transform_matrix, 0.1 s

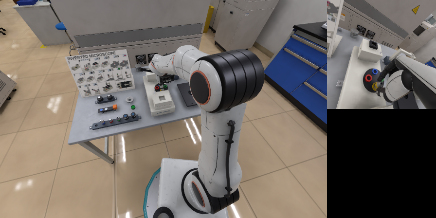R 662 226 835, -1 0 -100, 98 -18 -2, 6, tips 15 46 176, 28 84 178, 9 63 99, -14 59 88, -31 58 80. Base. Camera 15 164 1434, 59 5 -80, 9 -100 0
matrix: 0.184 0.983 -0.015 0.662 0.983 -0.184 0.005 0.226 0.002 -0.016 -1.000 0.835; gripper: 0.006; thumb: 0.015 0.046 0.176; index: 0.028 0.084 0.178; middle: 0.009 0.063 0.099; ring: -0.014 0.059 0.088; little: -0.031 0.058 0.080
base: 0.000 0.000 0.000

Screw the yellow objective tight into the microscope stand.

matrix: 0.184 0.983 -0.015 0.661 0.983 -0.184 0.005 0.226 0.002 -0.016 -1.000 0.835; gripper: 0.000; thumb: 0.023 0.051 0.176; index: 0.024 0.080 0.177; middle: 0.009 0.063 0.098; ring: -0.014 0.059 0.089; little: -0.030 0.058 0.079
